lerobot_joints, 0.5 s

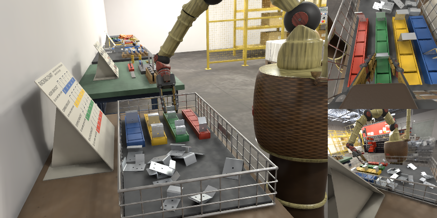R joints 17 37 53 51 31 69 -150, 583 -25 80, -26 59 -77, 91 41 0, 41. Torso joints 291. Base. Camera 264 1210 500, 26 -91 -31, -97 -25 -6
{"j1.pos": 16.8, "j2.pos": 37.1, "j3.pos": 53.3, "j4.pos": 51.4, "j5.pos": 31.3, "j6.pos": 69.4, "j7.pos": -150.4, "grip.pos": 31, "t1.pos": 291.1, "forward.pos": 0.0, "left.pos": 0.0, "turn_left.pos": 0.0}

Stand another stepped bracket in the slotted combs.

{"j1.pos": 16.8, "j2.pos": 36.3, "j3.pos": 53.3, "j4.pos": 51.9, "j5.pos": 31.3, "j6.pos": 69.7, "j7.pos": -150.2, "grip.pos": 38, "t1.pos": 291.1, "forward.pos": 0.1, "left.pos": -0.1, "turn_left.pos": 0.0}
